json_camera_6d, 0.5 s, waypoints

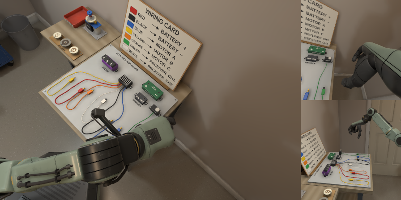R 6 104 560, -5 26 96, 92 -36 15, 44, tips 20 8 148, 22 89 131, 8 52 90, -13 48 80. Base. Camera 717, 9 -43 -90
{"arm": {"position": [0.006, 0.104, 0.560], "rotation": [-0.387, -0.895, 0.223, 0.921, -0.362, 0.145], "gripper": 0.044, "thumb": [0.020, 0.008, 0.148], "index": [0.022, 0.089, 0.131], "middle": [0.008, 0.052, 0.090], "ring": [-0.013, 0.048, 0.080]}, "base": [0.000, 0.000, 0.000]}

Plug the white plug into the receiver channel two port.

{"arm": {"position": [-0.088, 0.064, 0.614], "rotation": [0.055, -0.983, 0.173, 0.998, 0.048, -0.045], "gripper": 0.018, "thumb": [0.022, 0.029, 0.129], "index": [0.023, 0.078, 0.131], "middle": [0.008, 0.052, 0.090], "ring": [-0.013, 0.048, 0.080]}, "base": [0.000, 0.000, 0.000]}
